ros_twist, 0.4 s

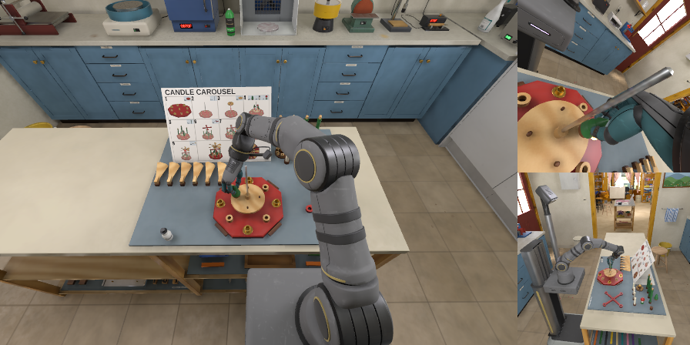R 418 240 128, 0 -1 -100, -79 62 -1, 11, tips 13 25 104, 20 48 105, 5 49 106. Base. Head 0 52. Camera 16 159 722, 62 0 -78, 0 -100 0

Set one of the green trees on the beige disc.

twist: {linear: {x: 0.000, y: -0.002, z: -0.007}, angular: {x: 0.16, y: 0.05, z: 0.02}}
gripper: {position: 0.000}
thumb: {thumb_x: 0.000, thumb_y: 0.000, thumb_z: 0.000}
index: {index_x: 0.000, index_y: 0.000, index_z: 0.000}
middle: {middle_x: 0.000, middle_y: 0.000, middle_z: 0.000}
cmd_vel: {linear: {x: 0.000, y: 0.000}, angular: {z: 0.000}}
head: {pan: 0.00, tilt: 0.00}
